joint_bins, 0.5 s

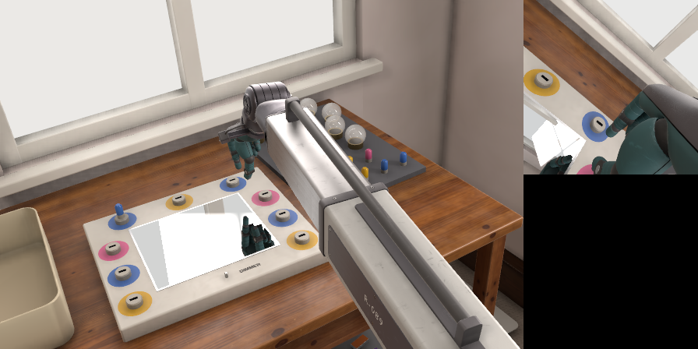R joints 32 95 217 7 -57 -10, 751 -400 894, 3 0 -100, 92 -40 3, 12, tips 15 26 122, 15 69 123, 6 36 87, -9 31 78, -18 32 70. Torso joints 526. Base. Camera -5 374 1566, 57 -62 -54, -78 -62 -10

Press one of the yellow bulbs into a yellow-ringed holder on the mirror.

161 128 116 148 120 90 32 128 128 128 128 128 128 128 128 128 128 128 128 128 128 128 128 128 128 128
